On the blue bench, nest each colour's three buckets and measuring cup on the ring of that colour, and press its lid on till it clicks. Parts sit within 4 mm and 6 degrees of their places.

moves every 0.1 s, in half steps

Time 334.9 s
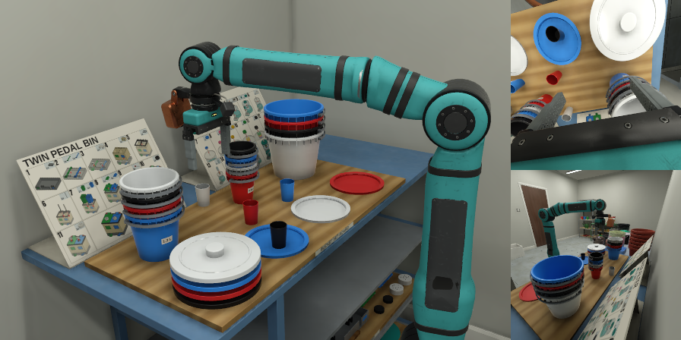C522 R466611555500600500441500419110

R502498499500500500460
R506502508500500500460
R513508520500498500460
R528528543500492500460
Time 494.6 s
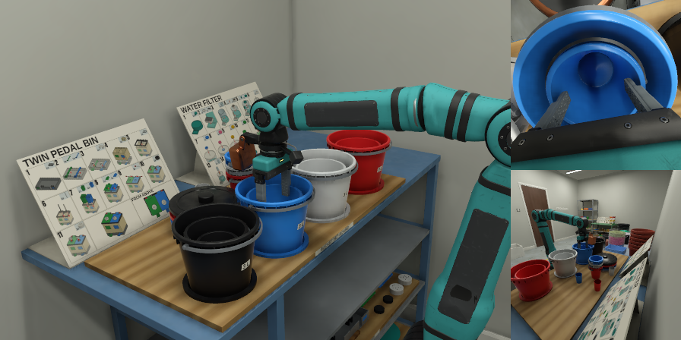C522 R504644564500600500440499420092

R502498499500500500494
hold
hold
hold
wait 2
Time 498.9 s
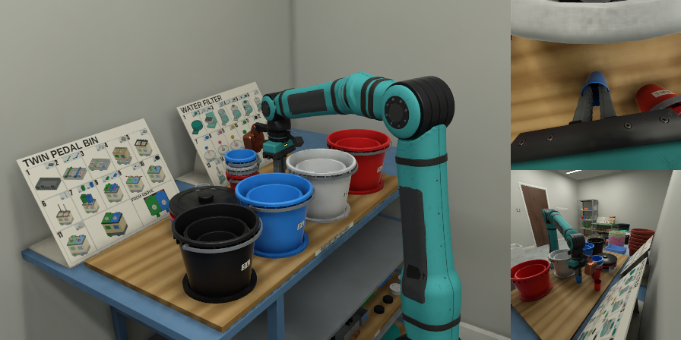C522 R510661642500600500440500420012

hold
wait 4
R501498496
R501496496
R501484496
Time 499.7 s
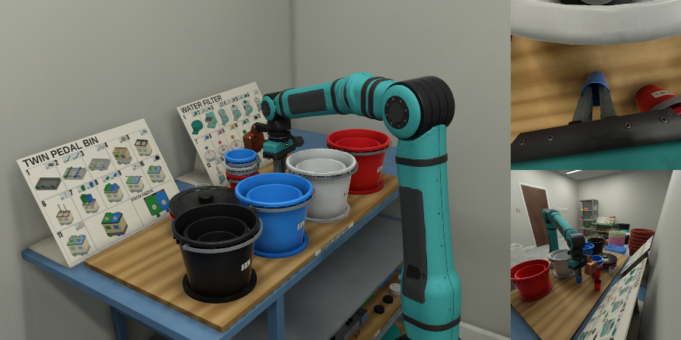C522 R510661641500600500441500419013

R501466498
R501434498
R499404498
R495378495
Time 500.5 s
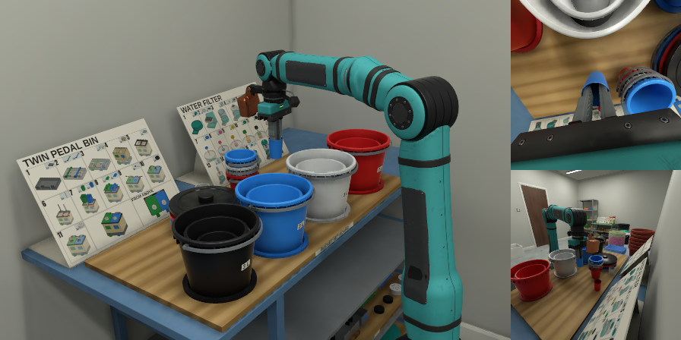C522 R506628640500600500440500420013

R405406459
R394434456500502500500
R398460455
R416494465
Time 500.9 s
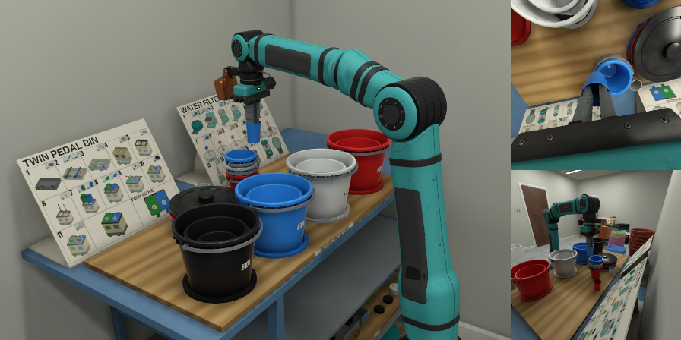C522 R489615633500600501439501421013

R441518473
R467528485
R484528491
hold
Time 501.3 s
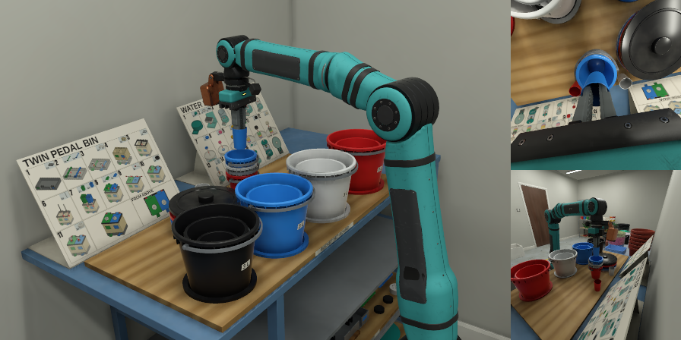C522 R481618630500600500439501421013

hold
R501500498
hold
hold
hold
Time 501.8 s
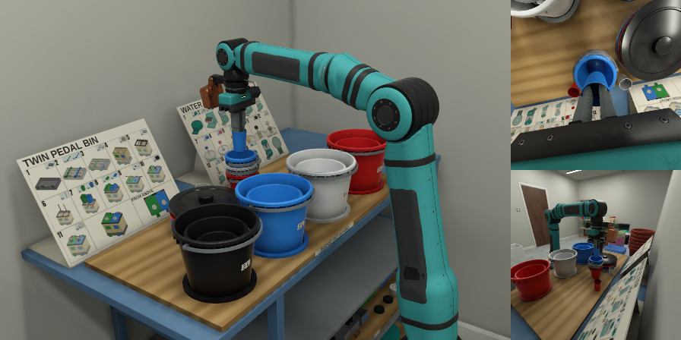C522 R480620629500600500439500421013

R502510499
R502526499502498499500
R501558498
R501586498
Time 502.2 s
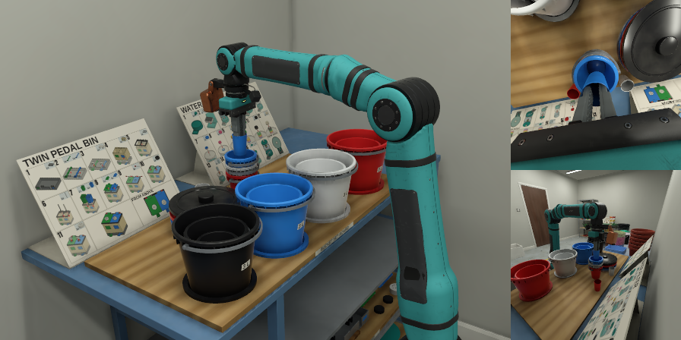C522 R480625629501600501440501420013

R501600498500498500500
R502598499
R502578499
R501558498
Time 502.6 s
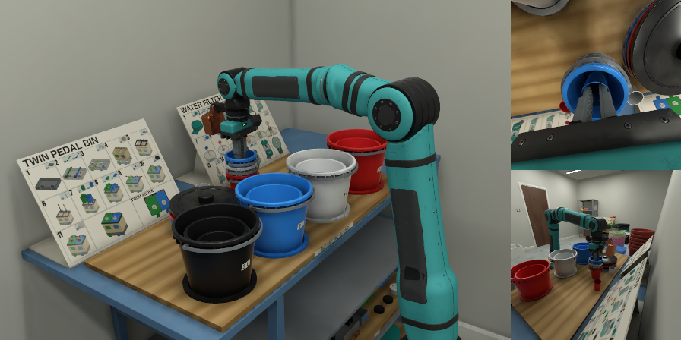C522 R480642630501600501440501420013

R501534498
R501520498
R501508498
hold
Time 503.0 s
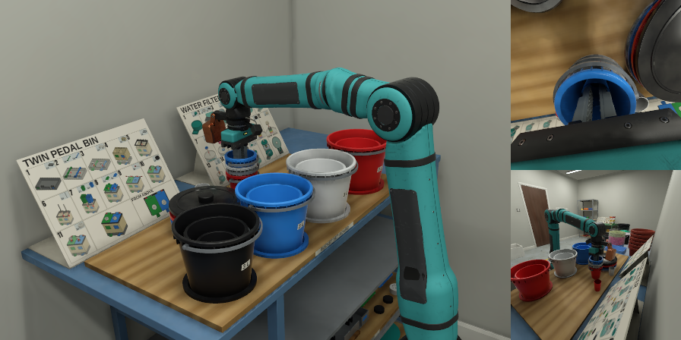C522 R480647630501600501440501420013

hold
R501498498500500500494
hold
hold
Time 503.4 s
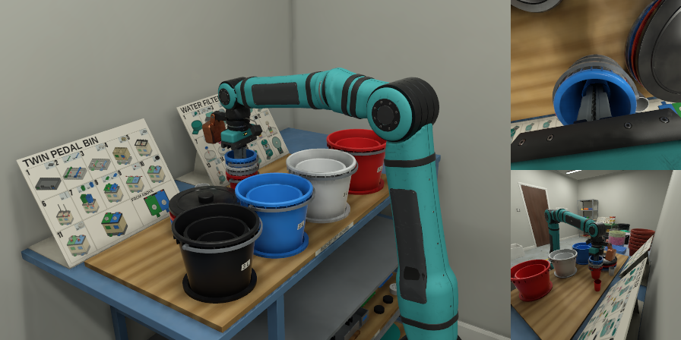C522 R480648630501600501440501420003

R502498499500500500504
hold
hold
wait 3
R501482498
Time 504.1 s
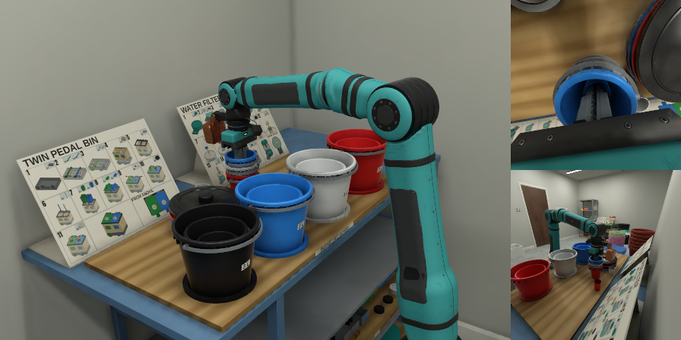C522 R480648630501600501440501420005

R501466498503500503500
R501454496510502515500
R501454496518502526500
R503460497518502526500
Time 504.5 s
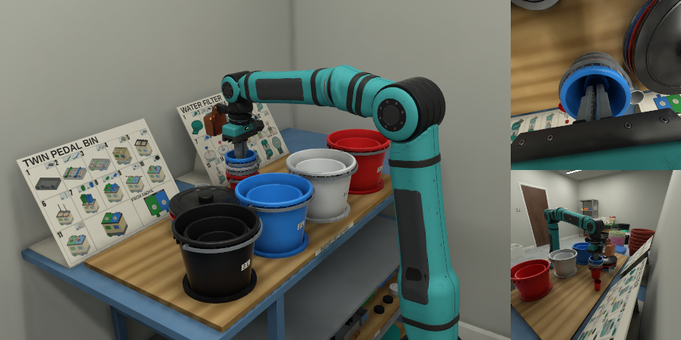C522 R480641630493600506440501420005

R503472497512502518533
R501484498
hold
hold
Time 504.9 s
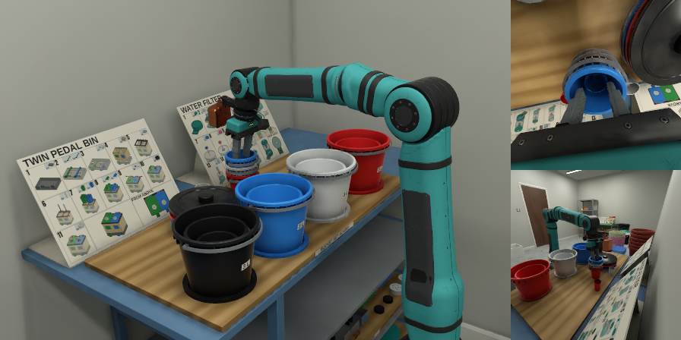C522 R481638629486598511439500421038

R501496498502500501521
R501498498502498501500
hold
R501498498500498500500
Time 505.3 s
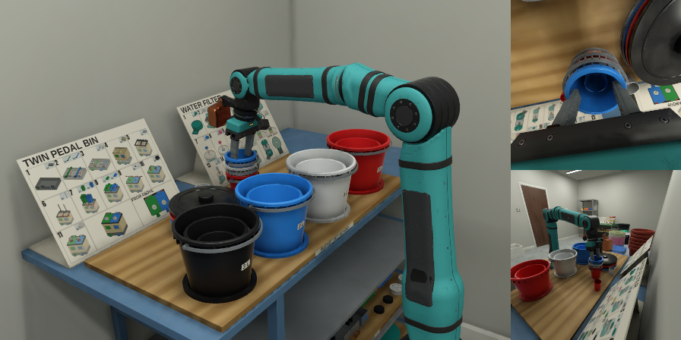C522 R481638629486598511439500421055

hold
hold
R501496498500528500500
R501496498500552500500
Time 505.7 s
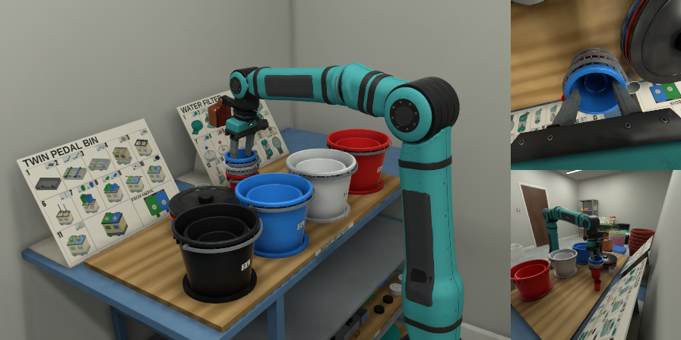C522 R480638629487598512433500426055

R501492496500552500500
R501490498502530501500
R502484499502512501500
R502478499
